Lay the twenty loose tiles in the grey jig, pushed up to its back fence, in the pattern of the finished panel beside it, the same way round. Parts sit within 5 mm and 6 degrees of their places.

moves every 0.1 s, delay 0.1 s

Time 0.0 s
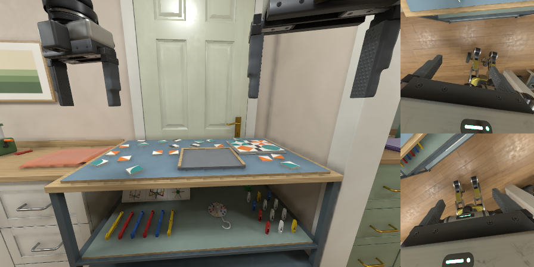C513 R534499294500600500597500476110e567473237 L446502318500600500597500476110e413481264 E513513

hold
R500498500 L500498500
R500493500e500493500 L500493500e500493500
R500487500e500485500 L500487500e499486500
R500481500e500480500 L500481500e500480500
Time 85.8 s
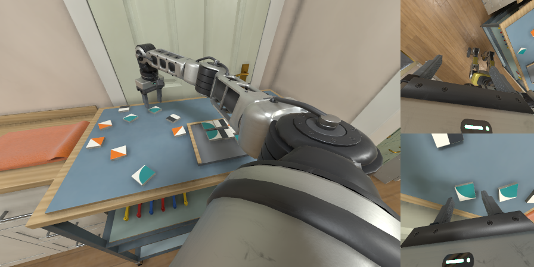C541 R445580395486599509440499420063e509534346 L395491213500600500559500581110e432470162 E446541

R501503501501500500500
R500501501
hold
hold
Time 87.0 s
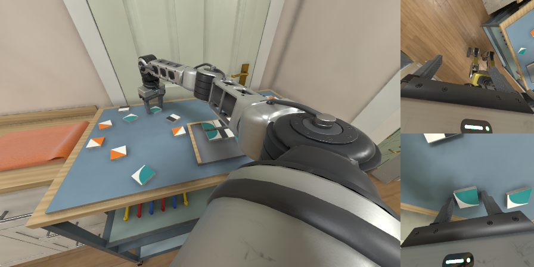C541 R444589397486599510439500421063e508538346 L395491213500600500559500581110e432470162 E446541

R500500500501500500479
hold
R501500500500500500500
R500500500
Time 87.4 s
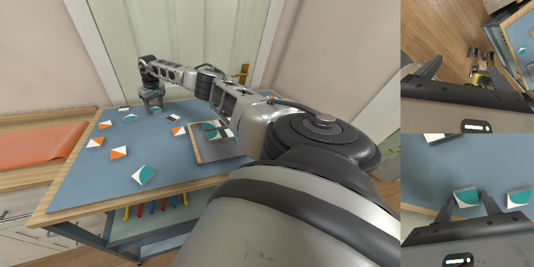C541 R444589397486598511439501421063e508538346 L395491213500600500559500581110e432470162 E446541

hold
hold
R500498500500500500490
R500488500
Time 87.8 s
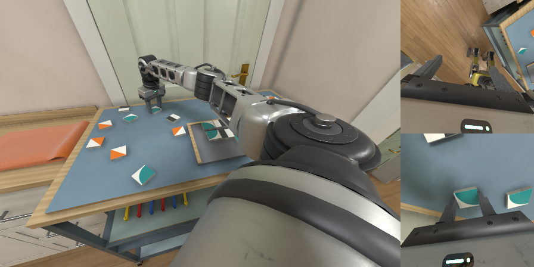C541 R444589397486598511439500421047e508538346 L395491213500600500559500581110e432470162 E446541

R501478499500499500500
R508474493500496500500
R517478486500492500500
R528485478500487500500
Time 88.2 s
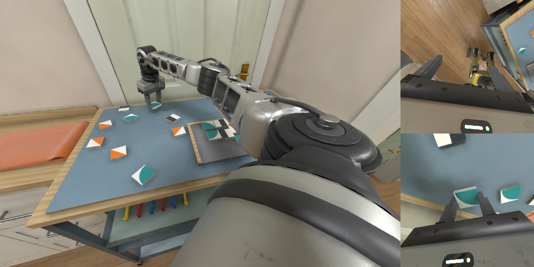C541 R447580395486598511443501418047e511535347 L395491213500600500559500581110e432470162 E446541

R536492470499484500500
R540497467499482500500
R540499467499481500500
R539501467499481499500
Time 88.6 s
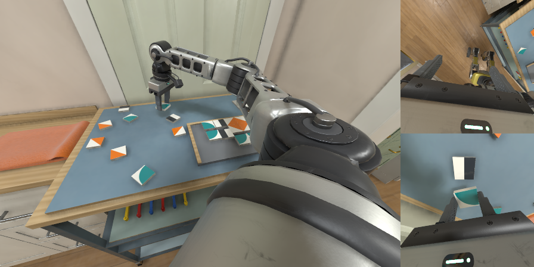C541 R462577382483598508464501407047e533536350 L395491213500600500559500581110e432470162 E446541

R539501466499481499500
R540501467499481500500
R540501467499482500500
R539501467499482499500
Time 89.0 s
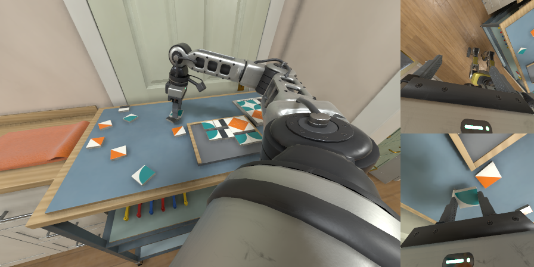C541 R479577368482598503491501400047e554535346 L395491213500600500559500581110e432470162 E446541

R539500467499481499500
R538501469499482500500
R534503472499484500500
R521506482499490500500
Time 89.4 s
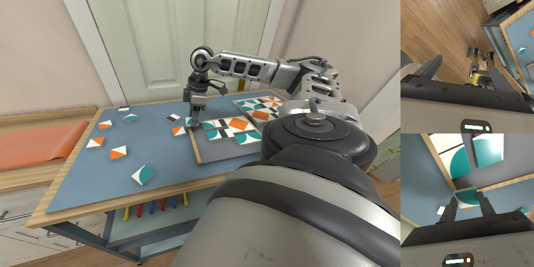C541 R495577354483598498517501402047e572532338 L395491213500600500559500581110e432470162 E446541

R508508493499496500505
R501506499
hold
hold
